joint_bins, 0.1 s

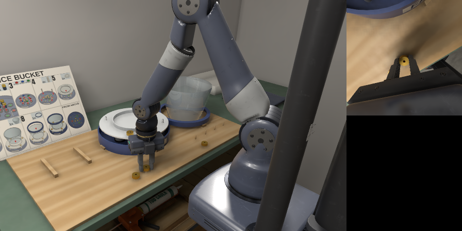R joints -20 41 110 1 29 42, 392 126 27, 0 0 -100, -38 -92 0, 25. Torso joints 549. Base. Camera -206 607 583, 64 -64 -42, -69 -72 4

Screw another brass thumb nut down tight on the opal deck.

128 125 128 128 131 128 0 128 128 128 128
